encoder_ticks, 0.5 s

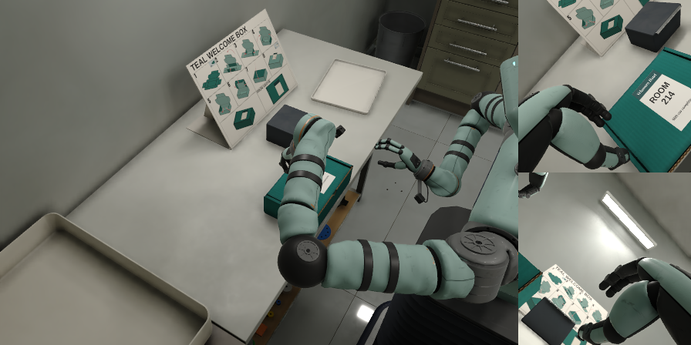R joints 36 62 -89 133 -44 -112 145, 388 -181 924, 94 10 -32, 32 3 95, 49, tips 12 9 105, 18 70 105, 4 70 105. L joints 88 59 -61 109 109 -96 94, 497 109 1034, -26 -10 -96, -96 14 24, 40, tips 13 -13 105, 18 -65 105, 4 -66 105. Torso joints 230. Base. Camera 151 791 1860, 39 -56 -73, -82 -57 0
2459,2749,1030,3563,1548,775,3696,49,12,9,105,18,70,105,4,70,105,3052,2723,1351,3288,3288,951,3117,40,13,-13,105,18,-65,105,4,-66,105,230,0,0,2048

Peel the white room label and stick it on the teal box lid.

done
